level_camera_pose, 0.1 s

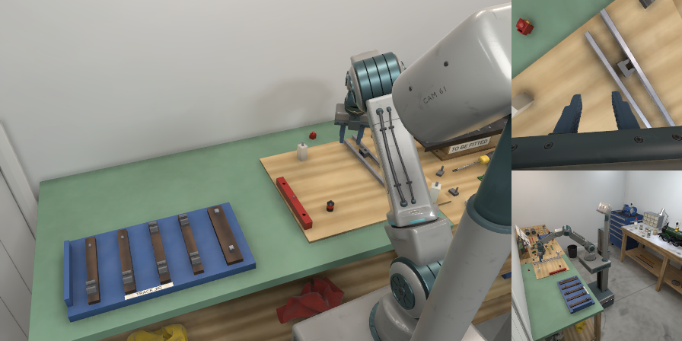R 284 754 1081, 2 99 15, 98 0 -17, 40. Camera 846, -1 63 78, 100 1 0
R571688520502599515598500483040

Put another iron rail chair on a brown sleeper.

R573689521504599512595500468040
